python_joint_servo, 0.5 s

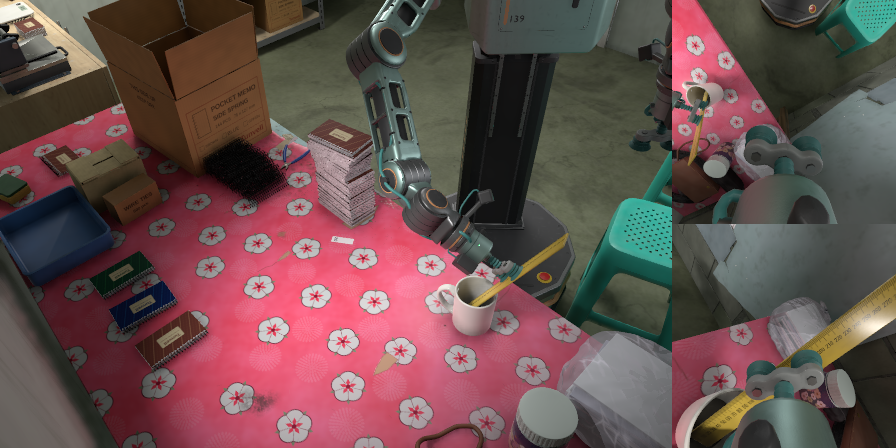R joints 88 25 46 56 -20 -32 36, 742 -124 162, 37 81 -46, 58 20 79, 0. L joints 134 -10 14 68 7 -65 11, 644 84 374, 0 0 -100, 0 100 0, 40. Torso joints 714. Camera 1425 -329 947, -71 -11 -69, -9 99 -7
right.servo_j([1.531, 0.428, 0.808, 0.975, -0.351, -0.552, 0.620])
right.gripper.move(0.000)
left.servo_j([2.344, -0.183, 0.249, 1.189, 0.129, -1.137, 0.186])
left.gripper.move(0.040)
torso.move(0.714)

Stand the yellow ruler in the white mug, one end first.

right.servo_j([1.520, 0.416, 0.805, 0.950, -0.344, -0.570, 0.625])
